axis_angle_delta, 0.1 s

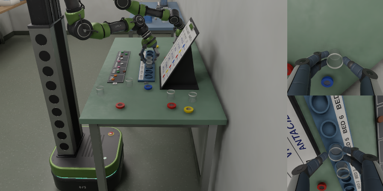R 457 13 61, 0 0 -100, -98 21 0, 37, tips 0 -27 145, 12 27 146, -12 27 147. L 670 315 36, 0 0 -100, 85 53 -1, 32, tips 0 26 145, 12 -23 147, -12 -24 147. Base. Camera 500 -1462 655, -5 87 -49, 100 4 -2

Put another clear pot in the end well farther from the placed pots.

right position: -1.5 -3.1 2.4; rotation: -0.55 0.25 0.80 0.1; gripper: 4.4; thumb: 0.0 -0.4 0.0; index: 0.0 0.2 0.0; middle: 0.0 0.3 0.0
left position: -0.7 -0.1 2.4; rotation: 0.36 -0.47 -0.81 0.3; gripper: 1.8; thumb: 0.0 -0.4 -0.2; index: 0.0 0.3 -0.2; middle: 0.0 0.3 -0.2
base: 0.0 0.0 0.0
